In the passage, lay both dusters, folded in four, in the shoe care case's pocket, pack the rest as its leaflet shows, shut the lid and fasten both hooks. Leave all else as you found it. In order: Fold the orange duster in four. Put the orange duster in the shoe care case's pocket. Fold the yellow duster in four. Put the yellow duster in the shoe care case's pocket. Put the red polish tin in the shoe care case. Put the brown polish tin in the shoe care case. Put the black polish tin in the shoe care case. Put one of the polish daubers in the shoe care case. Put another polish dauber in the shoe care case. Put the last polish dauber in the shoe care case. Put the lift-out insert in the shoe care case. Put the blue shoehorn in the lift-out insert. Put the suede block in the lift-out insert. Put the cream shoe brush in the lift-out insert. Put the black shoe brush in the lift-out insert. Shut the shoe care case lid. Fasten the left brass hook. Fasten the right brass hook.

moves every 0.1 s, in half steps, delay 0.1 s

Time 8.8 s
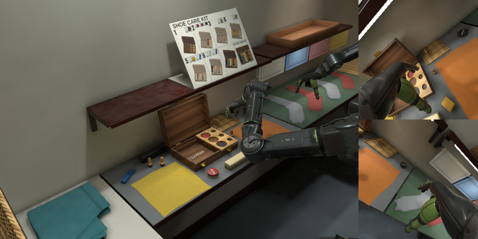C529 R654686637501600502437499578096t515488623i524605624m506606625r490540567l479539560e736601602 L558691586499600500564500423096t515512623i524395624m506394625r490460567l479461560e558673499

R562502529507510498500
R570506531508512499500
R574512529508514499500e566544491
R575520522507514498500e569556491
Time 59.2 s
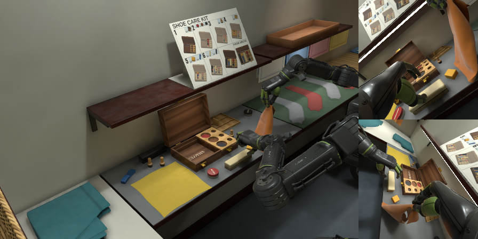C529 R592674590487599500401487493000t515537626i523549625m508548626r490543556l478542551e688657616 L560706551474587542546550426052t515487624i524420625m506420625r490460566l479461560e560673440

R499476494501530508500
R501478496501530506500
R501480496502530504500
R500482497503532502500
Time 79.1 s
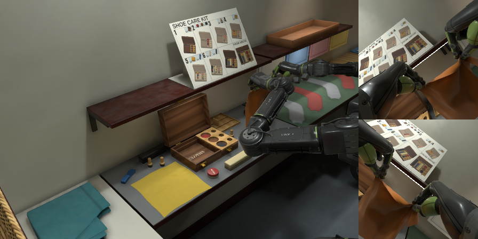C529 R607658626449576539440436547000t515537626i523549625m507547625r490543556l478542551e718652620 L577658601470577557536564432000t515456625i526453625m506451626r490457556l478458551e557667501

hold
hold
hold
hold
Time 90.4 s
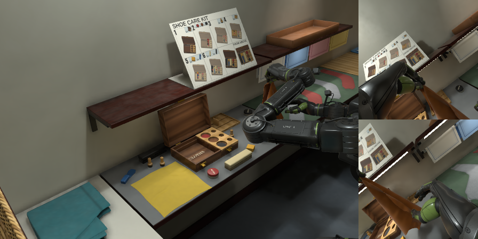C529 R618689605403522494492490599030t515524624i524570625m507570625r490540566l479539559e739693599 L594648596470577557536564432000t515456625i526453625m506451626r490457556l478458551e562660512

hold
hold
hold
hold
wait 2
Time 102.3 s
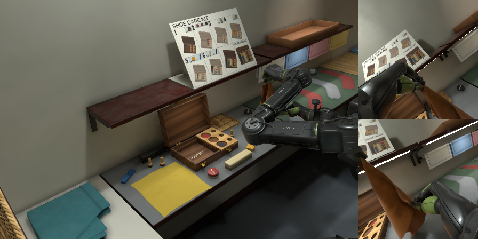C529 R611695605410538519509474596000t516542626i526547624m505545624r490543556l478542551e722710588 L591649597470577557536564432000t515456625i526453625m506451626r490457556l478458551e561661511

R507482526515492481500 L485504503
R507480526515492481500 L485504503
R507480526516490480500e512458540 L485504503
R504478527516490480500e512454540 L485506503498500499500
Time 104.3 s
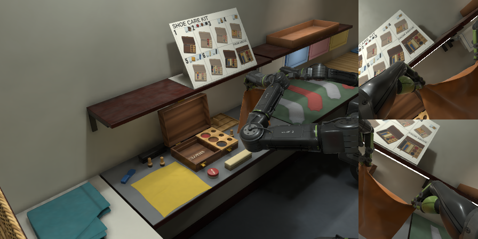C529 R612669638448579532447441561000t517544625i526547625m505543623r490543556l478542551e724667617 L573660607472581551540558429000t515456625i526453625m506451626r490457556l478458551e559665505

R491468518514492483500 L487508507498498499500
R493476512512494489500 L491504505
R495484506508496493500 L495502503
hold
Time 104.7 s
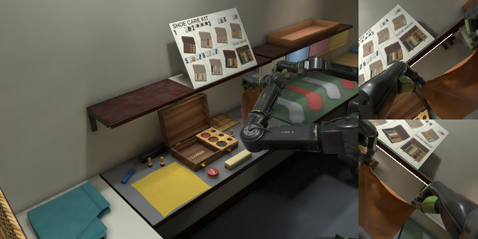C529 R610663642455582536438442553000t517544625i526547625m505543623r490543556l478542551e720661619 L570662609472582550541557429000t515456625i526453625m506451626r490457556l478458551e559665505

hold
hold
hold
hold
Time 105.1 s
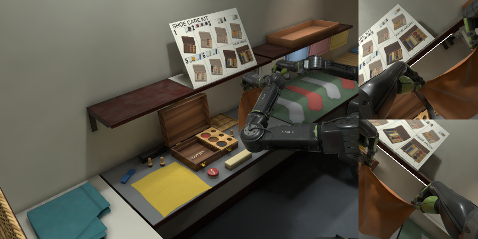C529 R610663642456582537437442552000t517544625i526547625m505543623r490543556l478542551e720661619 L570662609472582550541557429000t515456625i526453625m506451626r490457556l478458551e559665505

hold
hold
hold
hold
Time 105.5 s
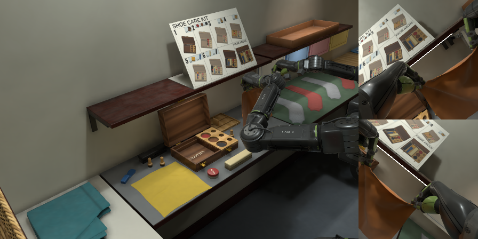C529 R610663642456582537437442552000t517544625i526547625m505543623r490543556l478542551e720661619 L570662609472582550541557429000t515456625i526453625m506451626r490457556l478458551e559665505

hold
hold
hold
hold
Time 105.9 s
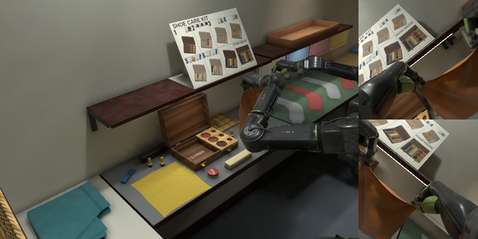C529 R610663642456582537437442552000t517544625i526547625m505543623r490543556l478542551e720661619 L570662609472582550541557429000t515456625i526453625m506451626r490457556l478458551e559665505

hold
hold
hold
hold
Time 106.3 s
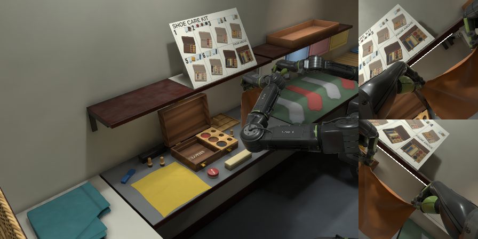C529 R610663642456582537437442552000t517544625i526547625m505543623r490543556l478542551e720661619 L570662609472582550541557429000t515456625i526453625m506451626r490457556l478458551e559665505

hold
hold
hold
hold
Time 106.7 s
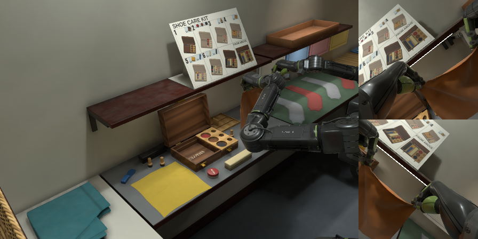C529 R610663642456582537437442552000t517544625i526547625m505543623r490543556l478542551e720661619 L570662609472582550541557429000t515456625i526453625m506451626r490457556l478458551e559665505

hold
hold
hold
hold
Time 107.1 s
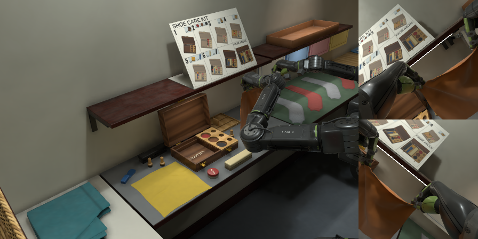C529 R610663642456582537437442552000t517544625i526547625m505543623r490543556l478542551e720661619 L570662609472582550541557429000t515456625i526453625m506451626r490457556l478458551e559665505

hold
hold
hold
hold
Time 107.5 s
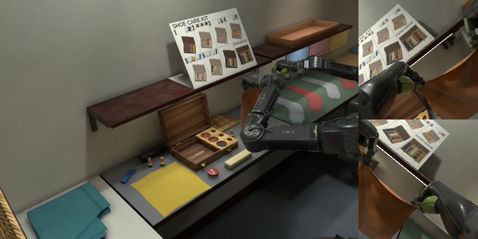C529 R610663642456582537437442552000t517544625i526547625m505543623r490543556l478542551e720661619 L570662609472582550541557429000t515456625i526453625m506451626r490457556l478458551e559665505

hold
hold
hold
hold
hold
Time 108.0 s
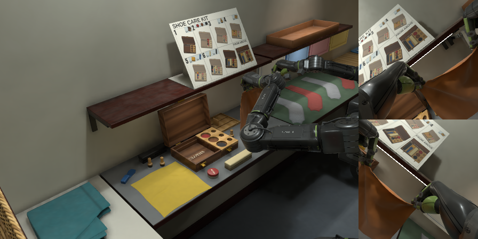C529 R610663642456582537437442552000t517544625i526547625m505543623r490543556l478542551e720661619 L570662609472582550541557429000t515456625i526453625m506451626r490457556l478458551e559665505

hold
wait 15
R501498498 L501500496
R504502498e504494501 L499502494
R507506498 L499506492
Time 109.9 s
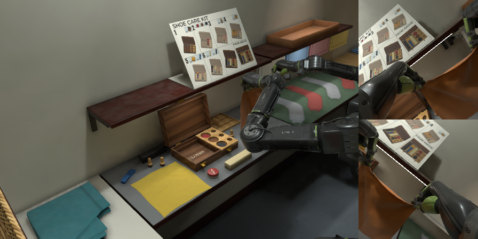C529 R610663643456582537437442552000t517544625i526547625m505543623r490543556l478542551e720661619 L570662609472582550541557429000t515456625i526453625m506451626r490457556l478458551e559666505

R510508497498500499500 L499510489
R512512494 L503512487497500500500
R513514490498500496500 L507516485496500499500e496500492
R516518487497500495500 L509518482495500496500
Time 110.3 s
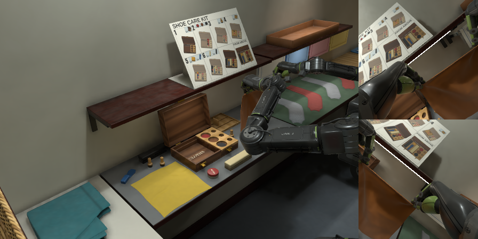C529 R612666642456582536437443553000t517544625i526547625m505543623r490543556l478542551e722661619 L571665607472583549541556428000t515456625i527452625m506451626r490457556l478458551e559667504

R517518483497500495500 L511516480495500496500
R515518481497500495500 L513518480494500498500
R517518483497502495500 L513518480494500498500
R517520483497500495500 L513520480494500498500
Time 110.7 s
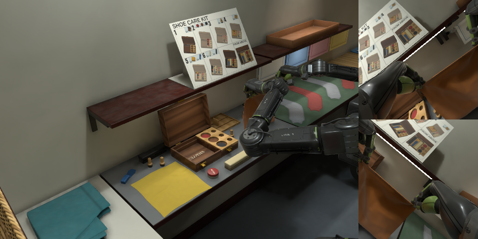C529 R615670638459585533435447555000t517544625i526548625m505543623r490543556l478542551e725661618 L574669603474585546542553426000t515456625i527452625m506451626r490457556l478458551e558668502

R516520480495500493500 L515520478494500495500
R517520478493500492500 L514520476491498495500
R517522478493500492500 L516520477491498495500
R520522478493500489500 L519522477489500494500
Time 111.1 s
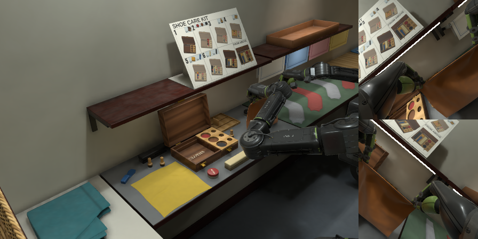C529 R619675634463588530432453557000t517544625i527548625m505542623r490543556l478542551e727662617 L577674599476588541544547424000t515456625i527452625m506451626r490457556l478458551e558670501

R520522478493502489500 L518524474488500493500
R520522475493502489500 L517522475489500494500
R520524475492500488500 L517522475489500494500
R522524476490500490500 L517522475488500493500e500500497
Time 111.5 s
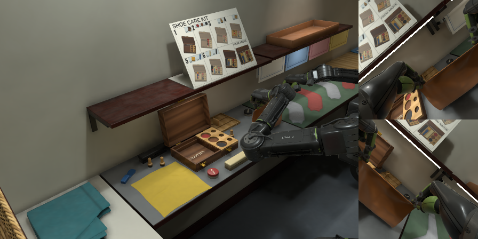C529 R623681629470592525430461560000t517544625i527548625m505542623r490543556l478542551e728663617 L581680594481592534546539420000t515456625i527452625m506451626r490457556l478458551e559672500

R520524478492500491500 L520524475488500493500e498502496
R520524478493500489500 L518522474489500494500e501504498
R520524478492502488500 L517524475489500494500
R519522477492502488500 L517522475489498494500
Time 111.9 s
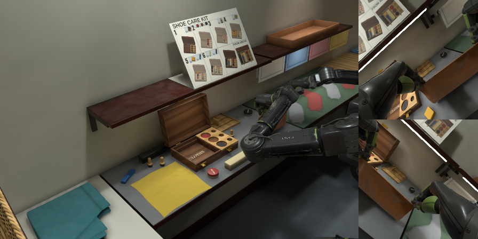C529 R628687624477595519427470562000t517545625i527548625m505542623r490543556l478542551e730663617 L586686588485595526548530418000t515456625i527452625m506450626r490457556l478458551e559673500

R520522475493500489500 L520522475488498493500m499514492
R522524476493500489500 L519522477488500493500
R522524476490500490500 L517524475489500494500
R519522477490500490500 L518524474488500493500
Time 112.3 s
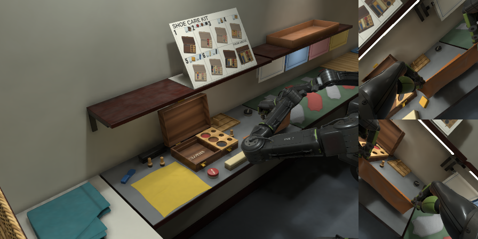C529 R632692618484598513426480564000t517545625i527548625m505540622r490543556l478542551e731664616 L590691583490598518550520416000t514455625i527452625m505451626r490457556l478458551e560675500

R520522475492502488500 L518520474488500493500
R521520473492502488500e502494501 L521516473488500493500
R521516473490500487500 L521516473486498492500
R523512475490500487500 L522514472486498492500
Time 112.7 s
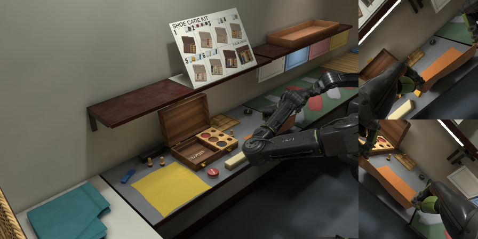C529 R637697613492600506425490566000t517545625i527549625m505540622r490543556l478542551e731664616 L595696578495600509551510415000t514455625i527452625m505451626r490457556l478458551e561677500

R524512473490502487500 L522512472486500492500
R525512472490502487500 L521512471485500490500
R524514470490500487500 L521512471485500490500e502500504
R522512472490500487500 L522510472486500492500e496488505
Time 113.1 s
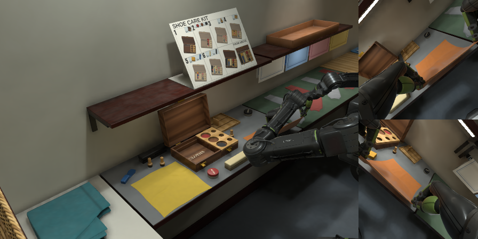C529 R642700607501600498425502566000t517545625i527549625m505541622r490543556l478542551e731663616 L600700571502600498552497415000t514455625i527452625m505451626r490457556l478458551e562679501

R523510475490500487500 L521508473488500493500e492478504
R520506478492500488500 L518506474488500493500e493476505
R517504478490500490500 L516504477489500494500e495484503
R516502480492500491500 L515502478489500494500e496488502
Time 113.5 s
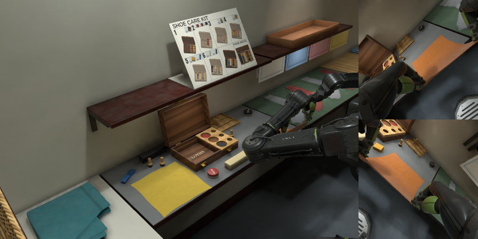C529 R646703601510599491426513566000t517545625i527549625m505541622r490543556l478542551e731663616 L605702566507599489552487416000t514455625i527452625m505451626r490457556l478458551e561675502

R515500481493500492500 L513500480491500495500e496488502
R512500484495500493500 L510500485493500497500e493482502
R507500491497500495500 L506500489495500496500e494486501
R504498495 Le497490500
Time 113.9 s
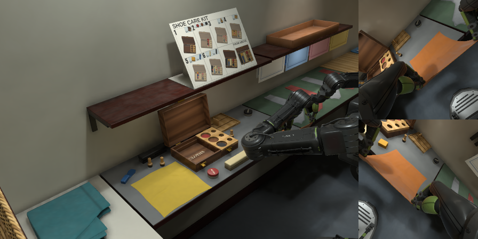C529 R649703598515598486427520565000t517546625i527549625m505541622r490543556l478542551e731663616 L608702563511598483552480417000t514455625i527452625m505451627r490457556l478458551e560672503

hold
hold
R502498497 L501498496
R503498493 L501498493e495490496
R503498490 L502498491e493480497
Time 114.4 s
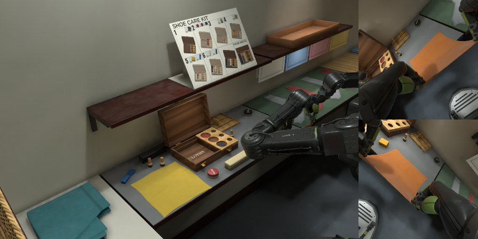C529 R650703597515598486427521565000t517546625i527549625m505541622r490543556l478542551e731663616 L608702562511598483552479417000t514455625i527452625m505451627r490457556l478458551e559671503

R504498488 L503498493e494478501
R504498488 L502498494e494484498
R502498491 Le494484498
R493496499 L493498502
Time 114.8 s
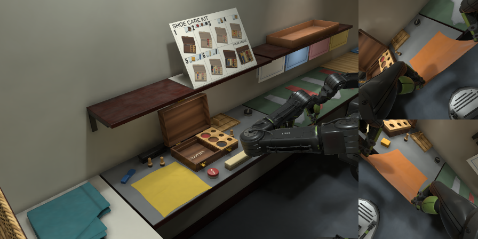C529 R650703595515598486427521565000t517546625i527549625m505541622r490543556l478542551e731663616 L608702561511598482552479417000t514455625i527452625m505451627r490457556l478458551e558667502

R486496512 L486498512e494482498
R481496521 L482496519e496484499
R478498524 L480498522e499490502
R477498525 L480498522
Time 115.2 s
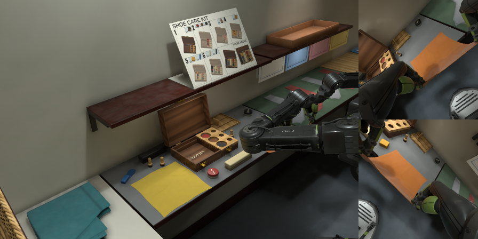C529 R648703597516598486427521565000t517546625i527549625m505541622r490543556l478542551e729664617 L606702564511598482552479417000t514455625i527452625m505451627r490457556l478458551e557664502

R477498525 L478498521
R478496524 L480496522
R477496522 L480498522
R478500524 L480500522
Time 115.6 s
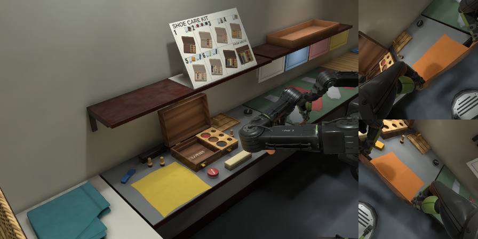C529 R643703603516598486427521565000t517546625i527549625m505541622r490543556l478542551e725664617 L601702569512598482552479417000t514455625i527452625m505451627r490457556l478458551e557663502

R478502524 L480502522
R478504524 L481506521
R478506524 L479508519
R478508524 L478510521
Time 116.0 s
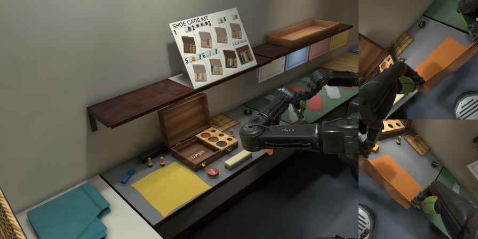C529 R638704609516598485427522565000t517546625i527549625m505541622r490543556l478542551e722664618 L597703575511598482551479417000t514455625i527452625m505451627r490457556l478458551e557663503

R478508524 L480510522
R478508524 L481510521
R480510522 L481510521500500500500
R481514521500500500500 L482514519498500499500
